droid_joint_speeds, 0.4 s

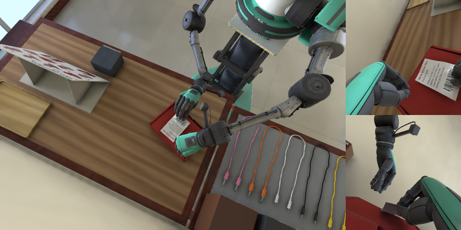R joints 28 17 -53 92 -79 -43 107, 600 10 122, 89 19 -42, 43 -3 90, 0, tips 14 40 124, 20 50 125, 4 53 124, -13 53 121, -28 49 109. L joints 93 21 -91 51 98 -52 -6, 686 83 140, -10 -5 -99, -83 56 5, 0, tips 16 -45 124, 21 -54 125, 4 -48 124, -13 -51 121, -27 -53 109. Torso joints 246. Base. Camera 866 148 975, -27 -20 -94, -66 75 3

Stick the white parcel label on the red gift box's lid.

[-0.01, -0.03, 0.00, -0.01, -0.01, -0.04, -0.03, 1.00, 0.000, 0.000, 0.000, 0.000, 0.000, 0.000, 0.000, 0.000, 0.000, 0.000, 0.000, 0.000, 0.000, 0.000, 0.000, -0.01, -0.12, -0.01, -0.06, -0.05, 0.02, 0.08, 1.00, 0.000, 0.000, 0.000, 0.000, 0.000, 0.000, 0.000, 0.000, 0.000, 0.000, 0.000, 0.000, 0.000, 0.000, 0.000, 0.000, 0.000, 0.000, 0.000]
